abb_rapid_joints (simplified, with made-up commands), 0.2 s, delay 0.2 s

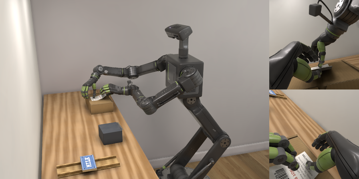R joints 62 35 -46 68 87 -59 -17, 640 -169 93, 4 35 -93, 78 57 25, 45, tips 15 17 125, 21 77 125, 4 77 126, -12 78 122, -27 80 109. L joints 57 -4 -86 85 -36 -79 110, 546 -179 110, 78 -35 -52, -61 -22 -76, 32, tips 16 -23 124, 21 -70 126, 4 -69 125, -12 -70 121, -27 -72 109. Torso joints 416. Base. Camera 766 1898 840, -20 -93 -32, -98 22 -2
T_ROB_R: MoveAbsJ [62.3,34.8,-45.6,68.1,86.7,-59.3,-17.2], v10, fine, tool0;
T_ROB_R: g_MoveTo 45.3;
T_ROB_R: Set_thumb [15.0,17.0,124.6];
T_ROB_R: Set_index [20.6,77.3,125.1];
T_ROB_R: Set_middle [4.2,77.4,125.6];
T_ROB_R: Set_ring [-12.3,78.1,121.9];
T_ROB_R: Set_little [-27.0,80.5,109.0];
T_ROB_L: MoveAbsJ [56.6,-4.5,-86.2,85.1,-36.0,-78.8,110.4], v10, fine, tool0;
T_ROB_L: g_MoveTo 31.8;
T_ROB_L: Set_thumb [15.8,-22.7,124.1];
T_ROB_L: Set_index [21.0,-69.5,125.7];
T_ROB_L: Set_middle [4.2,-69.4,124.9];
T_ROB_L: Set_ring [-12.3,-70.1,121.3];
T_ROB_L: Set_little [-27.2,-71.9,109.4];
Set_torso [416.0];
Set_base [0.0,0.0,0.0];

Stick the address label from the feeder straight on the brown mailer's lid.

T_ROB_R: MoveAbsJ [61.3,34.9,-45.5,68.3,86.8,-58.6,-17.7], v30, fine, tool0;
T_ROB_R: g_MoveTo 51.2;
T_ROB_R: Set_thumb [14.0,11.1,124.6];
T_ROB_R: Set_index [20.6,77.5,125.1];
T_ROB_R: Set_middle [4.3,77.5,125.7];
T_ROB_R: Set_ring [-12.3,78.3,121.1];
T_ROB_R: Set_little [-27.1,80.3,109.1];
T_ROB_L: MoveAbsJ [55.9,-4.4,-86.5,87.0,-36.6,-80.4,109.5], v40, fine, tool0;
T_ROB_L: g_MoveTo 31.0;
T_ROB_L: Set_thumb [15.7,-23.2,125.1];
T_ROB_L: Set_index [21.0,-70.0,125.4];
T_ROB_L: Set_middle [4.2,-69.7,124.9];
T_ROB_L: Set_ring [-12.3,-70.2,121.3];
T_ROB_L: Set_little [-27.1,-71.1,109.2];
Set_base [0.1,0.1,0.0];
